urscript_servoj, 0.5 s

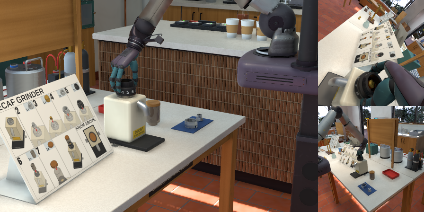R joints -6 50 -15 92 -111 -50 56, 568 73 206, -1 -1 -100, 35 94 -1, 67, tips 15 6 125, 23 89 126, 6 88 125, -10 43 56, -22 42 51. Torso joints 846. Base. Camera -216 1616 675, 37 -88 -30, -92 -39 1
servoj([-0.1111, 0.8805, -0.2633, 1.6112, -1.9394, -0.8795, 0.9764])
rq_move(76)
set_thumb([0.015, 0.006, 0.125])
set_index([0.023, 0.089, 0.126])
set_middle([0.006, 0.088, 0.125])
set_ring([-0.010, 0.043, 0.056])
set_little([-0.022, 0.042, 0.051])
set_torso([0.846])
set_base([0.000, 0.000, 0.0000])

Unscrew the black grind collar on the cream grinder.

servoj([-0.1035, 1.0336, -0.2623, 1.2752, -2.3016, -1.3066, 0.7224])
rq_move(115)
set_thumb([0.015, 0.027, 0.124])
set_index([0.023, 0.080, 0.126])
set_middle([0.006, 0.076, 0.123])
set_little([-0.021, 0.042, 0.050])
set_base([0.000, 0.000, -0.0001])
